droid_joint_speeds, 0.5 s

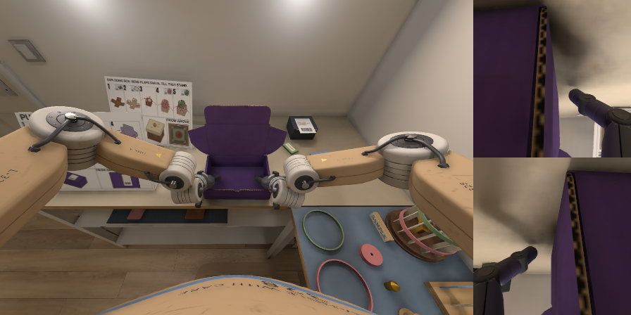R joints 76 17 -110 102 -56 -64 75, 469 -129 819, 71 3 -70, -2 100 3, 41, tips 0 -27 146, 0 31 146. L joints 86 10 -122 102 -53 -56 84, 471 116 822, 69 -6 -72, 6 100 -2, 38, tips 0 29 146, 0 -26 146. Torso joints 498. Base. Head 0 49. Camera 100 -1 1365, 66 0 -75, 0 -100 0

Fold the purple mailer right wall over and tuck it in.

[0.00, 0.01, 0.09, 0.01, -0.14, 0.04, 0.06, 0.54, 0.000, -0.020, 0.000, 0.000, 0.015, 0.000, 0.01, 0.00, 0.08, 0.01, -0.14, 0.05, 0.09, 0.54, 0.000, 0.018, 0.000, 0.000, -0.023, 0.001, 0.000, 0.000, 0.001, 0.000, 0.00, 0.00]
